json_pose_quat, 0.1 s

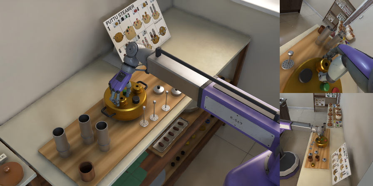R 698 300 129, 1 0 -100, -33 95 -1, 53, tips 15 14 122, 24 81 123, 6 82 123, -8 31 78, -18 32 70. Base. Camera -201 689 1148, 62 -33 -71, -48 -88 -1
{"arm": {"position": [0.698, 0.300, 0.129], "rotation": [0.006, -0.165, 0.986, -0.002], "gripper": 0.053, "thumb": [0.015, 0.014, 0.122], "index": [0.024, 0.081, 0.123], "middle": [0.006, 0.082, 0.123], "ring": [-0.008, 0.031, 0.078], "little": [-0.018, 0.032, 0.070]}, "base": [0.000, 0.000, 0.000]}

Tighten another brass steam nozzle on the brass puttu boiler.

{"arm": {"position": [0.698, 0.300, 0.130], "rotation": [0.000, -0.415, 0.910, -0.001], "gripper": 0.052, "index": [0.024, 0.080, 0.123], "middle": [0.006, 0.081, 0.123], "ring": [-0.008, 0.032, 0.077], "little": [-0.018, 0.033, 0.071]}}
